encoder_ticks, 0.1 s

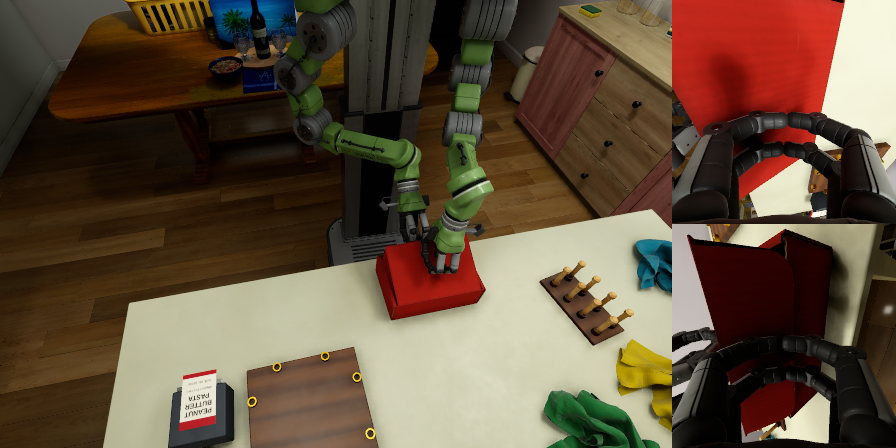R joints -50 -38 38 99 119 78 32, 426 -10 95, 76 2 -64, -64 -2 -77, 0, tips 18 -8 130, 18 5 130, -18 7 130, -18 -5 128. L joints -21 -6 56 62 49 -124 -114, 521 3 131, 15 -17 -97, 99 2 15, 0, tips 18 9 130, 18 -3 128, -18 -7 130, -18 6 130. Torso joints 762. Base. Camera 959 -293 929, -61 7 -79, 14 99 -3
1480,1612,2482,3170,3406,2931,2414,0,18,-8,130,18,5,130,-18,7,130,-18,-5,128,1813,1976,2680,2756,2608,641,748,0,18,9,130,18,-3,128,-18,-7,130,-18,6,130,762,0,0,2048

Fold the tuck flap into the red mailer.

1481,1615,2483,3168,3407,2934,2411,0,18,-6,129,18,3,129,-18,4,128,-18,-7,128,1817,1982,2675,2751,2609,648,748,0,18,8,129,18,-4,129,-18,-4,129,-18,4,129,762,0,0,2048
